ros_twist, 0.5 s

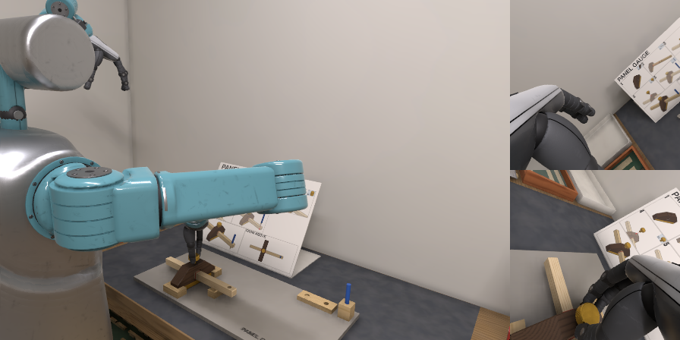R 448 -16 96, 0 0 -100, 80 60 -1, 22, tips 15 28 124, 24 65 125, 7 65 125. L 407 302 534, 0 0 -100, -100 0 0, 96, tips 15 12 123, 21 -106 124, 4 -106 125. Base. Camera -184 -694 553, 77 59 -23, 61 -79 4

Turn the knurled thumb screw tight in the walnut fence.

right_twist: {linear: {x: 0.000, y: 0.001, z: -0.002}, angular: {x: 0.00, y: 0.00, z: -2.07}}
right_gripper: {position: 0.007}
right_thumb: {thumb_x: 0.000, thumb_y: 0.000, thumb_z: 0.000}
right_index: {index_x: 0.000, index_y: 0.000, index_z: 0.000}
right_middle: {middle_x: 0.000, middle_y: 0.000, middle_z: 0.000}
left_twist: {linear: {x: 0.000, y: 0.000, z: 0.000}, angular: {x: 0.00, y: 0.00, z: 0.00}}
left_gripper: {position: 0.096}
left_thumb: {thumb_x: 0.000, thumb_y: 0.000, thumb_z: 0.000}
left_index: {index_x: 0.000, index_y: 0.000, index_z: 0.000}
left_middle: {middle_x: 0.000, middle_y: 0.000, middle_z: 0.000}
cmd_vel: {linear: {x: 0.000, y: 0.000}, angular: {z: 0.000}}
